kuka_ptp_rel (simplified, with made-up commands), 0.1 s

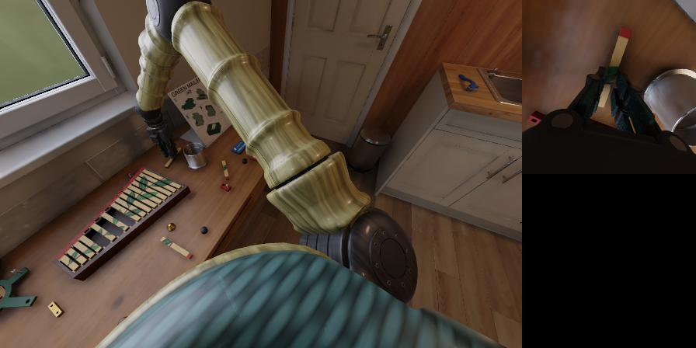R joints 120 7 9 78 -17 -45 68, 888 -230 777, -1 0 -100, -85 -53 1, 19. Torso joints 549. Base. Head -46 49. Camera 104 -56 1394, 46 -47 -76, -72 -70 0

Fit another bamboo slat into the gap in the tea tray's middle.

PTP_REL {A1 -0.20, A2 0.05, A3 -0.03, A4 -0.11, A5 0.00, A6 0.09, A7 -0.09}
GRIP(18.1)
